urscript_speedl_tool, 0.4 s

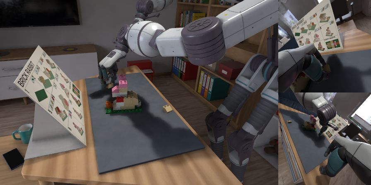R -21 291 1154, 0 100 0, -64 0 -77, 25, tips 21 27 153, 22 89 155, 9 54 92. L -150 399 864, -3 100 -3, 67 4 75, 13, tips 21 -34 153, 23 -80 155, 9 -56 78. Camera 471, 0 47 88, 100 -1 0

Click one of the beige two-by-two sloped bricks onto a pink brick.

speedl(in_tool([0.000, 0.000, 0.000, 0.00, 0.00, 0.00]), a=5) # right
rq_move(203) # right
set_thumb([0.000, 0.000, 0.000]) # right
set_index([0.000, 0.000, 0.000]) # right
set_middle([0.000, 0.000, 0.000]) # right
speedl(in_tool([-0.061, -0.011, -0.099, 0.00, 0.04, 1.13]), a=5) # left
rq_move(255) # left
set_thumb([0.000, 0.000, 0.000]) # left
set_index([0.000, 0.000, 0.000]) # left
set_middle([0.000, 0.000, 0.000]) # left
